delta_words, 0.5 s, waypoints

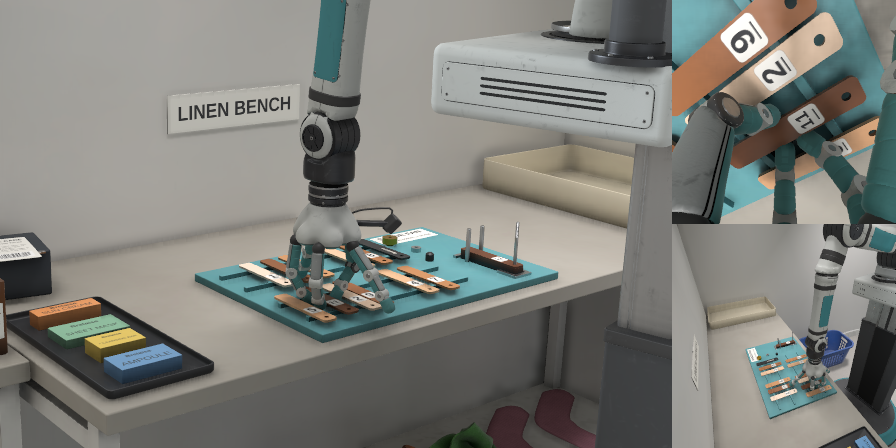R 0 566 1618, 0 100 0, -78 0 -63, 23, tips 0 -19 145, 106 -35 135, 11 17 146, -11 16 146, -103 -33 138. Camera 596, 1 27 96, 100 -3 0

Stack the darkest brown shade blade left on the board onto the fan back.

R right 50 up 50 away 50 tipaway 0 close 15t500509496i494502505m497493496r503492496l506502504
